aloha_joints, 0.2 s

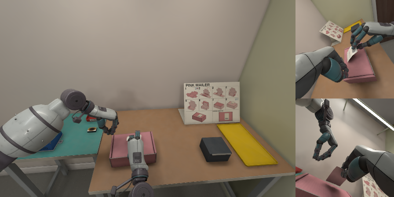R joints 29 11 -51 113 106 40 -102, 631 154 162, 88 24 -41, 41 7 91, 0, tips 21 46 153, 30 63 155, 6 65 154. L joints 50 54 -24 109 77 -74 -23, 655 290 166, 0 0 -100, -58 82 0, 0, tips 21 -49 153, 30 -64 155, 6 -63 154. Torso joints 497. Base. Head 9 32. Camera 193 15 686, 83 14 -53, 16 -99 0
[0.869, 0.935, -0.416, 1.900, 1.343, -1.299, -0.407, 0.00, 0.021, -0.049, 0.153, 0.030, -0.064, 0.155, 0.006, -0.063, 0.154, 0.503, 0.192, -0.892, 1.967, 1.856, 0.704, -1.780, 0.00, 0.021, 0.046, 0.153, 0.030, 0.063, 0.155, 0.006, 0.065, 0.154, 0.497, 0.000, 0.000, 0.000, 0.163, 0.563]

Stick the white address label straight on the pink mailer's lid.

[0.909, 0.888, -0.453, 1.879, 1.327, -1.318, -0.422, 0.00, 0.022, -0.052, 0.153, 0.029, -0.062, 0.154, 0.006, -0.063, 0.154, 0.494, 0.186, -0.886, 1.953, 1.845, 0.702, -1.741, 0.00, 0.022, 0.049, 0.152, 0.030, 0.061, 0.153, 0.006, 0.064, 0.154, 0.497, 0.000, 0.000, 0.000, 0.162, 0.563]
